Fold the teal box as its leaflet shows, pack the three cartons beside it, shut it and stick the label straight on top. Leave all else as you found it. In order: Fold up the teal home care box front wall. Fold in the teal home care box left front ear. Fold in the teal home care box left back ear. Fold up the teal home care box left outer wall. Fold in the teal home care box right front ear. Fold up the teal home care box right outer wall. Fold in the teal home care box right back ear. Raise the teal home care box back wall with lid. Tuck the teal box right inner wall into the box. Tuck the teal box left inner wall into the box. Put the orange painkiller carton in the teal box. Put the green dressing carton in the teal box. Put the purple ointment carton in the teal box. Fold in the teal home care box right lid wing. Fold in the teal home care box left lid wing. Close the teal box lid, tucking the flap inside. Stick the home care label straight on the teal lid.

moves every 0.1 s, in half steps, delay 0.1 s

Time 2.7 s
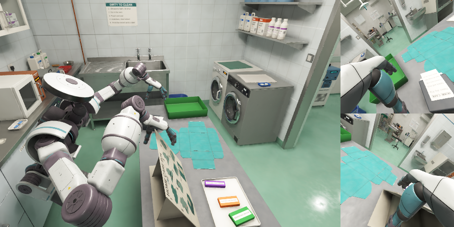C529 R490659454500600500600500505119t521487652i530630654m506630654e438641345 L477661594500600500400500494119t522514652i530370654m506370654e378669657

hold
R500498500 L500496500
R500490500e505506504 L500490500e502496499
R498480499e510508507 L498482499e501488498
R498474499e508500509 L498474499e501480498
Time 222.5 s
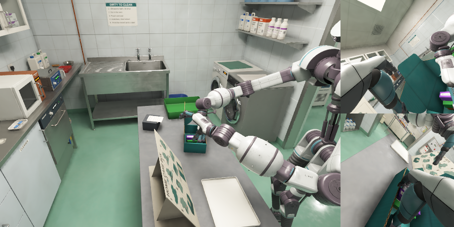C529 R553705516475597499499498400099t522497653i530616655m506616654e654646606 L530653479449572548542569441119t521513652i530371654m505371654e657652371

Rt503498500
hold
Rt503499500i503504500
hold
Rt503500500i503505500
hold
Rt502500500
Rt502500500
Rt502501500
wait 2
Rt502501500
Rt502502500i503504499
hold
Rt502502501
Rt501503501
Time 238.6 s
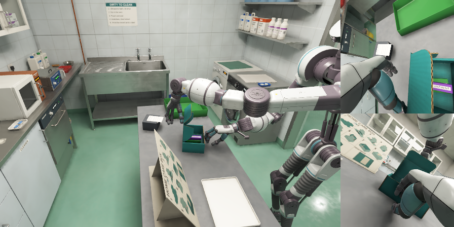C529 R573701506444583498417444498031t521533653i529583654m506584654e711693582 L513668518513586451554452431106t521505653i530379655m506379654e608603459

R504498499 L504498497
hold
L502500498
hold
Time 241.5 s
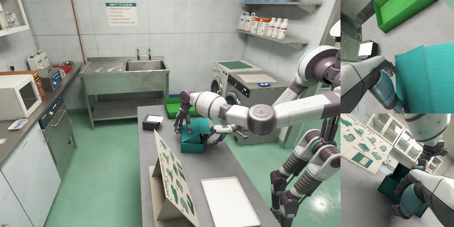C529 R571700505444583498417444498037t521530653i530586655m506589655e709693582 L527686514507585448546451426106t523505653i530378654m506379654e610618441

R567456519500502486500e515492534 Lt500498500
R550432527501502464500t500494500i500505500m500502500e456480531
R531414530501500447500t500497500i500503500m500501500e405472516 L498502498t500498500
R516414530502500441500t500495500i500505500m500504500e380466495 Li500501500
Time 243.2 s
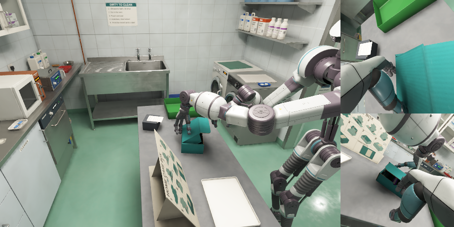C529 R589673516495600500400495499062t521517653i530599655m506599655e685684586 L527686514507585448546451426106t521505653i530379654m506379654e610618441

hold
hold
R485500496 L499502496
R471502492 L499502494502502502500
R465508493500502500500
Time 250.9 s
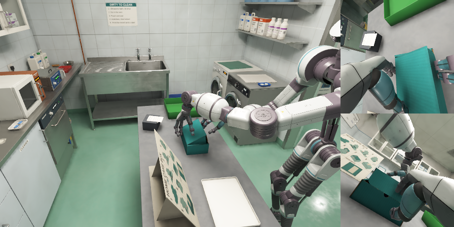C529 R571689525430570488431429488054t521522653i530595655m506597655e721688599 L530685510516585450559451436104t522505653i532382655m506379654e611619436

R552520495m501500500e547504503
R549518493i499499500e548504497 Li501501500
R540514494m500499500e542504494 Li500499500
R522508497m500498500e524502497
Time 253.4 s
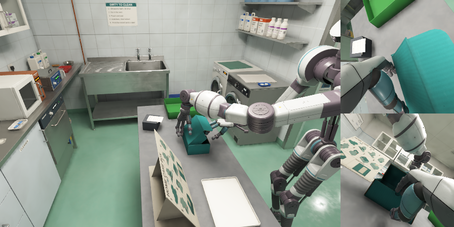C529 R573694515432572486429431485056t521520653i530596655m506596655e720690594 L529685509506578438541441430107t522506653i530379655m506379654e610616443

R467500493502502484500t500499500i500501500m500502499e432480516
R467502495503502479500m500501500 Le498494500
R473508496504502473500
R481512497506500473500
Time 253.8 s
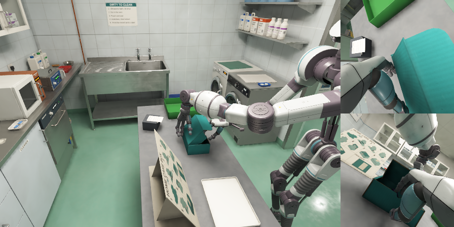C529 R565695514443581489420442485059t521519653i530598655m506598654e702685598 L528685509506578437541441431107t522506653i530379655m506379654e609615443

R492514497503500481500
hold
hold
R502498500
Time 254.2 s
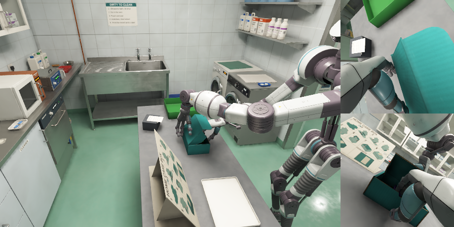C529 R563697514452587491414451484059t521519653i530598655m506598655e697683599 L528685509506578438541441430107t522506653i530379655m506379654e609615443

hold
hold
R500504500
R500508500
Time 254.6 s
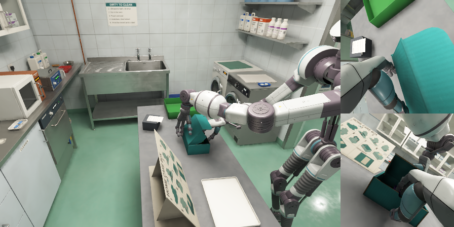C529 R564697514452587491414451484059t521519653i530598655m506598655e698683599 L528685509506578438541441430107t522506653i530379655m506379654e609615443

R500510500502498500500
R500498500500500500500
R500498500
hold
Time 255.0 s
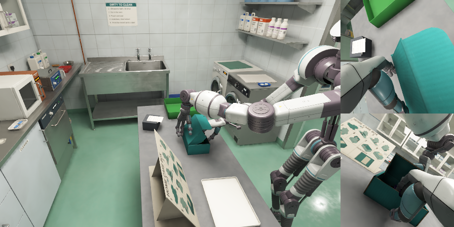C529 R564697514452587491414451484059t521519653i530598655m506598655e698683598 L529685509506578438541441430107t522506653i530379655m506379654e609615443

hold
hold
hold
R500502498502498498500m499500500
R498506498
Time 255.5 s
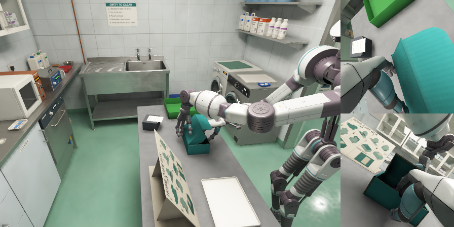C529 R564697514452587491414451483059t521519653i530598655m506598655e697683599 L529685509506578438541441430107t522506653i530379655m506379654e609615443

R492506499
R490506497
R486504498
R484504498
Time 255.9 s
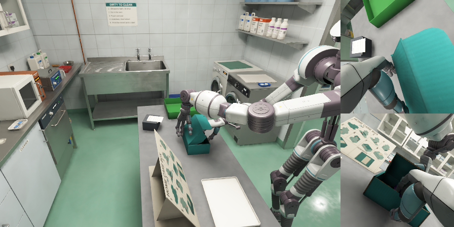C529 R562698513452587491414451483059t521519653i530598655m505598654e696682598 L529685509506578438541441430107t522506653i530379655m506379654e609615443

R484504498m501500500
R486504498
Li500501500
R496504501
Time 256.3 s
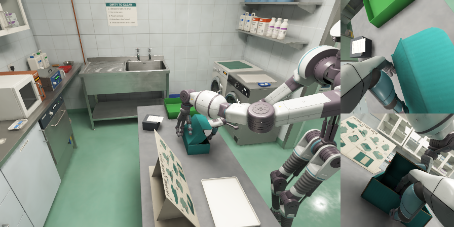C529 R559698513452587491414452483059t521519653i530598655m506598654e694682597 L529685509506578438541441430106t522506653i530379655m506379654e609615443

Rm500500501
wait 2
R502494502m500499501
R508484503500500500500m500500501 Li500499500
R521482505497500510500i500499500m500499500
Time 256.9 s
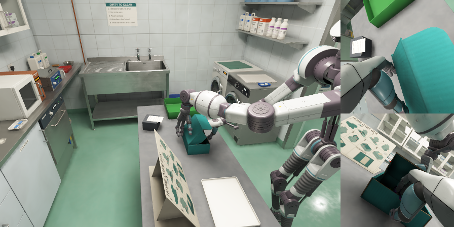C529 R560697513453588491414452483059t521519653i530598655m506598655e694682597 L529685509506578438541441430106t522506653i530380655m506379654e609615443

R533488505497500519500t500501500
R546496508496500525500m500499499
R552498509494500529500i500499500
R558502510495498523500t500503500i500498500m500498500e598524494
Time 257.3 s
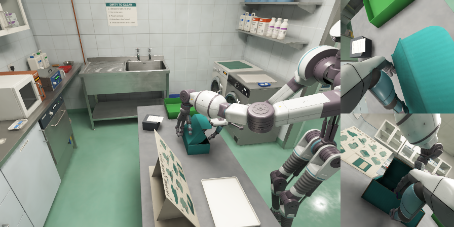C529 R567694514440579488422439485058t521519653i530597655m506597654e705686597 L529685509506578438541441430107t522506653i530378655m506379654e609615443

R563502515498498516500t500501500i500499500m500499500e586512506
R564494521497498510500t500503500i500498500e579502515
R563488519499498506500t500505500i500497500m500498500e568496523 L502502500500498500500
R541460516t500501500i500499500m500499500e531486530 L506498499507486503500
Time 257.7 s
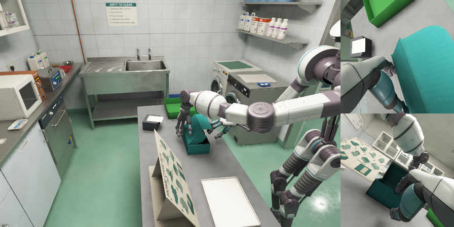C529 R582692518432572486430430485053t521522653i530595655m506595654e728688600 L529684509507578438541441431107t522506653i530378655m506379654e609615442

R518442510t500504500i500497500m500498500e493482533 L510500497513472504500
R499430506t500498500i500501500m499500500e468480533 L509504495517470506500
R490434503e462482528 L509510495517474506500
R480448501500500500500i500501500e458486516 L506506497511484505500t500499500
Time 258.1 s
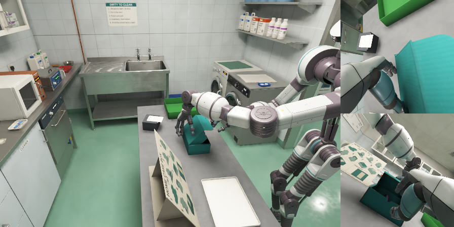C529 R583678520431571486430430485051t521523653i530594655m505594654e723684606 L531685509515585449557451435107t521506653i530378655m506379654e611619434

R475468497
R482486499m501500500 L503502504
hold
hold
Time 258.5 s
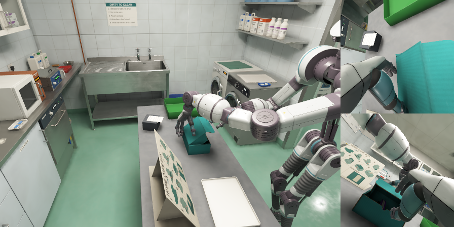C529 R580673520431571486430430485052t521522653i530594655m506594654e718683607 L532685509515586451559452435107t520506653i530378655m506379654e611619433

Lt502498500
hold
L500500500t502498501
R494504501 L502502500500498500500
R484508502498500500500 L506502501
R480518503
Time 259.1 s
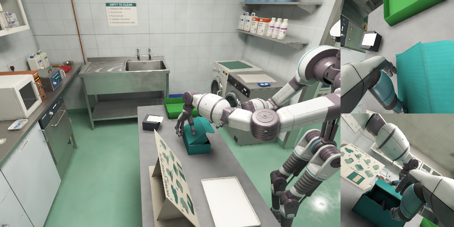C529 R579674520431571485430430485052t521522653i530594655m506594654e717683606 L532685509516586451560452436106t521505653i530378655m506379654e611619433

R484532500 L504500499t502499500
R486538498500500502500 L502502498502498500500
R484534498 Lt501500500
R479526497
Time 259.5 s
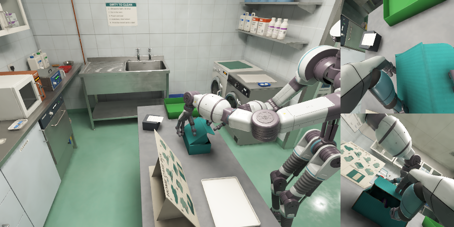C529 R575680520431571485431429485052t521522653i530594655m506594654e718686603 L533686509516586452560452436105t522504654i530378655m506379654e611620432

R477520497 Lt500501500
R479516497m499502501 L500500500500498502500i500501500
R484516498 L502502500502498502500
R488514498 L502502500504498501500
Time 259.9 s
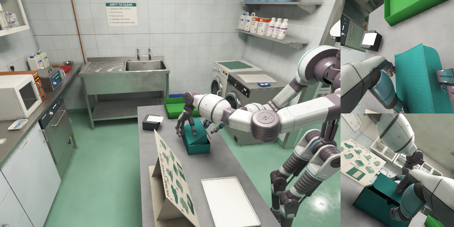C529 R571684519431570485431429485052t521522653i530593654m506594654e716687600 L533686509516586452561453436106t522505654i529378654m506379654e611620431

R492516499i501501500e494500499 L504502499505496503500t500501500
R494518499i501502500 L504502499505496503500i501502501
R498520500 L504504499507494503500i502502501
R500520500 L506504499509494505500i502503501
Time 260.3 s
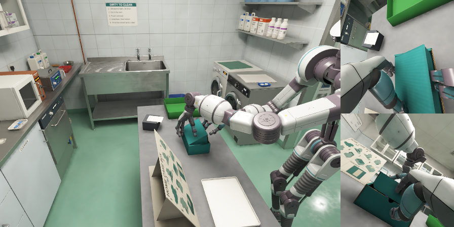C529 R570687519430570485432429485052t521522653i530594654m505593654e717687599 L533686509516588455564456437107t521505654i529377654m506379654e612621428

R500522500 L508504499509496505500
R498522500m501503500 L506504499508496503500i502504501
R498518500m501504501 L506504501507498503500t502500499i503505501
R506514501i499501500 L507504503505500503500
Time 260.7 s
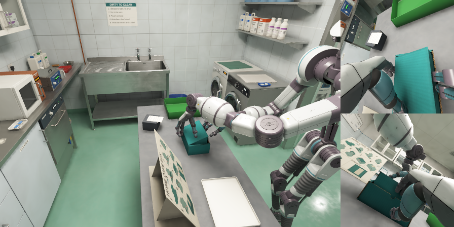C529 R571691519430570485432428485051t521522653i530594654m506592654e720689597 L533687508515591461569462438107t520505653i529377654m506379654e613624424

R521506503 Lt503500499i503506501
R523500503 Li503505501
Ri500499500 L502500500t503499501
Rm500499499 Lt502499501
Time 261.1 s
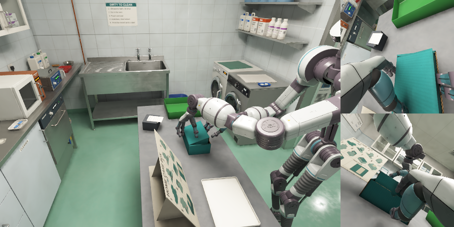C529 R574692520430570485431429485054t521522653i529595654m506596655e723689598 L534687509514591462569463437106t521506652i531381655m506379654e614624423

Rm500498499 Lt501499501i499501500
Li499500500
R502498502 L500502500505496503500t500498501i498498500
R507498503 L502506500509492507500i499497500
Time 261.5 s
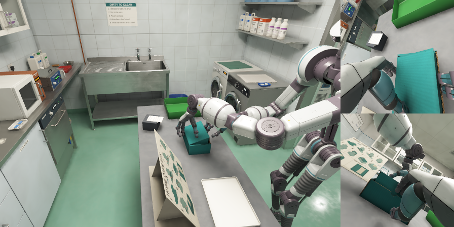C529 R574692520431571485431429485053t521522653i530594654m506595654e723689598 L534687509514591462569463437105t523506653i531382655m506379654e614624423

R508498503 L504508497511490508500t500497501
R510498501 L504510497512492510500
R510496503 L504510499512494510500
R510498503 L506510499511494508500t501496500
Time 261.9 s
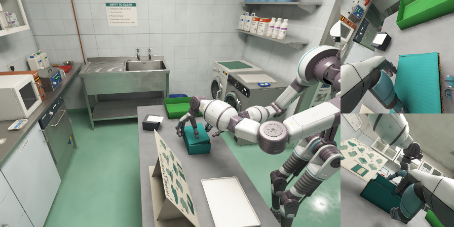C529 R576691520431571485431429485053t521522653i530594654m506595654e725688599 L534688509510595470575473439107t521506653i530379655m506379654e617628417

R510496503 L506508499509496509500
R510496501 L506508499509498509500t503496500
R510496501 L504508499509498509500t503497501
R508496501 L502508500509500509500t504497501
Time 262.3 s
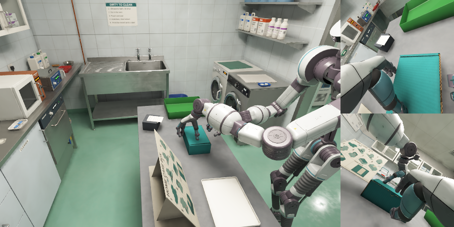C529 R579691520431571485431429485053t521522653i530594654m506595654e727688600 L535690509505597477577481440105t520505653i530379655m506379654e619631412

R506496501 L502508498507502507500
Lt504497501
L502512498503500504500
hold
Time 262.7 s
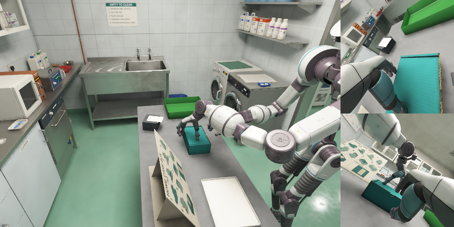C529 R580690521431571485431429485053t521522653i530594654m506595654e727688600 L535689509502598480578486438106t520505653i530379655m506379654e620632410

Lt504497501
R500500500
Li499499500m500502501
R504494516t500502500i500499500 L502506498t502496500i499503499m500503500
R509488535t500500501i500500501e510480539 L502500500t501497501i500501500m500502500
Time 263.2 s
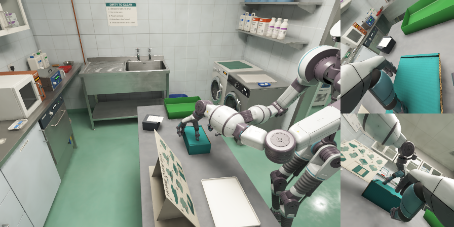C529 R580690521431571485431429485053t521522653i530594654m506595654e728687602 L535689509502598480578486439105t520505653i530379655m506380654e620632410

R504478556510496497500t500501500i501500500 L500492500t501493501i500503500m500502500
R494468568523492493500t500504500i500497500m500498500 L500482502t501489501i500505501m500504500
R474464556537486491500t500502500i500497500e421408610 L498478502i500505501e497484492
R456472533551482487500t500502500i500498500m499500500e396416578 L498484500t500493500i500504500
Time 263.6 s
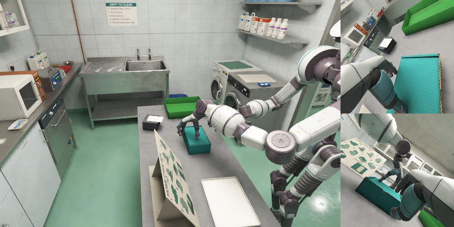C529 R580685533433574491430434474049t521524653i530592655m506594654e720673622 L536686509500598481578487438092t521496654i530384655m506383654e620630408

R448474516556478484500t500506499i500496499m500498500e387432543 L498488498t500504499i500497499
R443472508562476481500t500501500i500499500m500498500e383444517 L500484498t500502499i500499499m500504500
R439470509568474480500t500501500i500498500m500499500e380458493 L500480498t500500499i500502499m500505500
R435466511574472479500i500500501m500499500e380472467 L500476498t500496500i500508500m500505500
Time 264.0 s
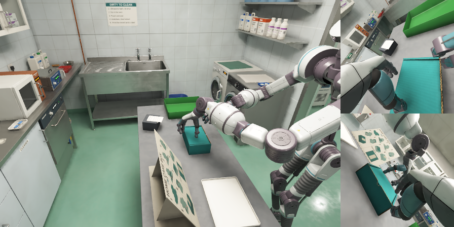C529 R568679538442580516431462439043t521527653i530589654m506592654e694661626 L535683509500598481578488438090t521496653i530384655m506387654e619628408

R433470512577470477500e382486440 L501478496t500495500i500505500m500505500
R427468513580468478500t500504500i500498500m500498500e386494422 L501472490t500495500i500506500m500505500
R423474513582464482500t500501500i500499499m500499500e388472435 L502470484t500496500i500505500m500505500
R421482515581460484500t500501500m500497500e394440463 L503470481502506498500t500496500i500505500m500505500
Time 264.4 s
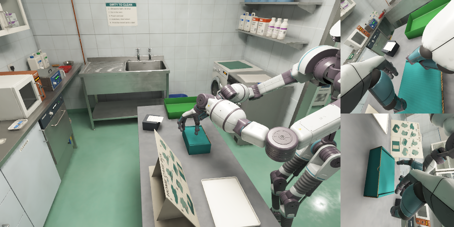C529 R553672543445569548447516417041t521528653i530588655m506591654e670657613 L535677507500598481578488438078t522490653i530392655m506393654e619626405

R416480522577456487500t500502500i500497500m500499500e404422481 L501462482504514497500t500496500i500505500m500505500
R415488528573452489500t500501500i500500501 L500464484504522497500t500496500i500505500m500505500
R417498528570446492500t500499500i500501500 L498474488505528495500t500496500i500505500m500505500
R415498530566440493500t500504499i500499499m500498500 L496478488505532495500t500496500i500505500m500505500
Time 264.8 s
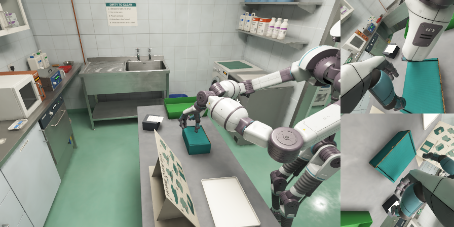C529 R534668549431541559478567429039t521529653i530587655m506589654e652641610 L536669504499599483569488429067t522486653i530398655m506399654e619622401

R416500534564436493500t500501500i500498500m500499500 L494480489507532495500t500496500i500505500m500505500
R416508536560434493500t500502500i500497500m500496500 L497484490507532495500t500494500i500505500m500505500
R414516537558434494500t500503500i500499500m500499500 L497486492507534495500t500496500i500505500m500505500
R418528532552442495500t500500501i500499500 L495484493507534495500t500494500i500505500m500505500
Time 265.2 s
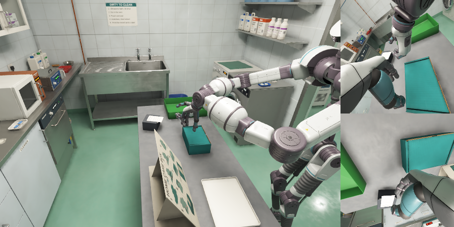C529 R514668555409521535509594466035t521531653i530585654m506587654e645628611 L535665501499599488549490413056t522481653i530404655m506405654e619621399

R427550527540454496500t500501500i500499500m500498500 L495484493505534495500i500505500m500505500
R444572518526470498500t500503499i500497500m500498500 L497488492505532495500t500494500i500505500m500505500
R465584509512486498500t500502500i500499500m500499500 L495486493505528495500t500496500i500505500m500505500
R480578501t500502500i500498500m500497500 L497488492503522495500t500494500i500505500m500505500
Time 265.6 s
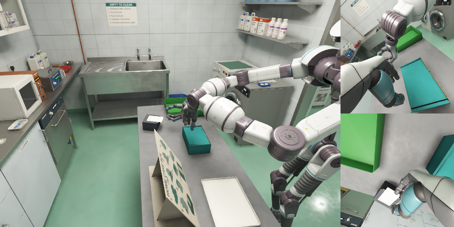C529 R500677560402517513517598495032t522532653i530584654m506585654e642626608 L534662500499600492528493404046t522476653i530409655m506410654e618620401

R488564500t500502500m500499500 L497490496504518497500t500496500i500505500m500505500
R494544499t500507498i500495499m500497499 L500494498502512500500t500496500i500505500m500505500
R500522498t499500500i500499500m500499500 Lt500496500i500504500m500503500
Rt500501500i500499500 L500500500500500498500t499496500
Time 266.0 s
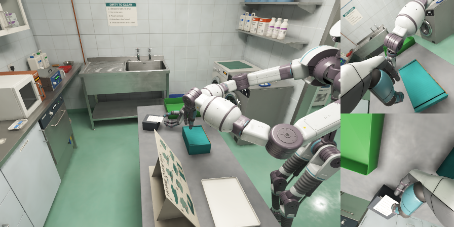C529 R496690560402517511517598497026t522536653i530582654m506583654e640630602 L534660499500600495514495401034t522471653i530416655m506417654e617620403

Rt500496501i500502501 Lt500499500
Lt500496499i500503499m500502500
Lt500498500i500501500m499500500
R498500500 Lt500497500i500502500m500501500
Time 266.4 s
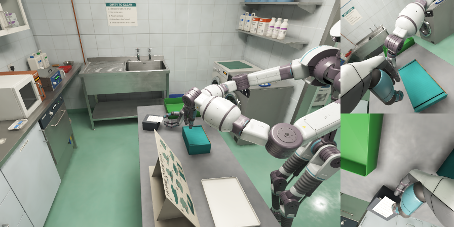C529 R497691560402517511517598496027t521535653i530582655m506583654e641631602 L534660499501600495514495401029t522467653i529418654m506418654e617620404

R490502503 Lt500501500i500499500m500499500
R481502507500498500500 Lt499500500i500499500
R475502508 Lt500501500
R475500506
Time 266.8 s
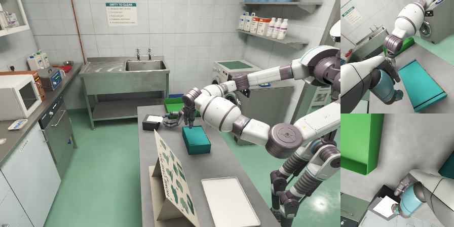C529 R494691561402517510517598497028t521534653i530582655m506583654e639630599 L534660499501600495514495401027t521466653i529419654m506418654e617620404

R484500502
hold
hold
Rt500501500i500497500m500499500
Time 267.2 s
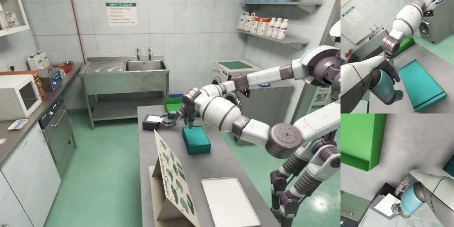C529 R491691561402517510517598497028t521534653i530582655m506583654e638630598 L533660499501600495514495401027t522466653i529418654m506418654e617620404

Rt500505500i500494500m500496500
hold
Ri500494499m500496500
Rt500503500i500494499m500496500
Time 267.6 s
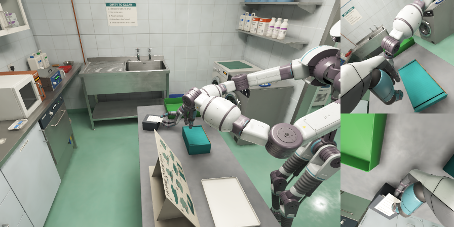C529 R491691561402517510517598497019t522538653i530577655m506579654e638630598 L534660499501600495514495401027t522466653i529418654m506418654e617620404

Rt500503500i500495500m500496500
Rt500503500i500496500m500496500
Rt500504500i500496500m500496500
Ri500495500m500496500
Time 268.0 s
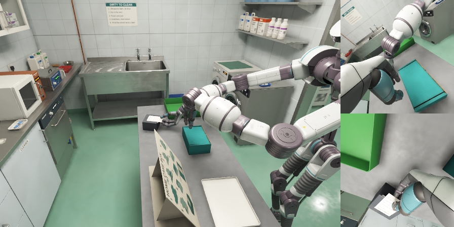C529 R491691561402517510517598497011t522541653i530571654m506574654e638630598 L534660499501600495514495401027t522466653i529418654m506418654e617620404

Rt500504500m500496500
Rt499504500i500495500m500496500
Rt499504500i500497500m500496500
Rt500504500m500495500
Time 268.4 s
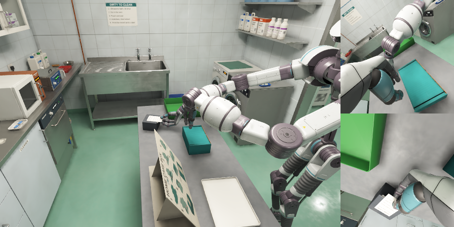C529 R491691561402517510517598497003t522545653i530566655m506570654e638630598 L534660499501600495514495401027t522466653i529418654m506418654e617620404

Rt500499500m500495500
Rt500503499i500496499m500500499
Rt501507498i500493498m500500499
Rt501512496i500492497m500500498
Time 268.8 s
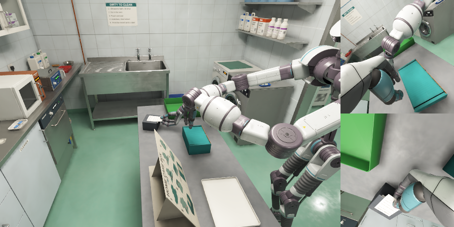C529 R491691561402517510517598497000t521546653i530565655m506566654e638630598 L534660499501600495514495401027t522466653i529418654m506418654e617620404

Rm500499499
Rt501511497i499492497m500498500
Rm500498500
Ri499491497
